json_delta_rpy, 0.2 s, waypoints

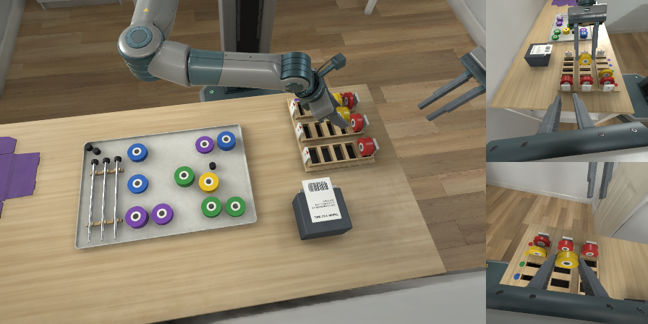R 616 112 107, 3 65 -76, 100 -3 2, 55. L 682 314 166, 9 -66 -74, -99 -12 -1, 28. Base. Camera 1021 -265 786, -42 10 -90, 20 98 2

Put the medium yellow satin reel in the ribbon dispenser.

{"right": {"position": {"x": -4.8, "y": 27.7, "z": -27.1}, "rotation": {"roll": 6.7, "pitch": 0.8, "yaw": -1.5}, "grip": 0.35}, "left": {"position": {"x": 0.0, "y": -0.1, "z": -0.1}}}
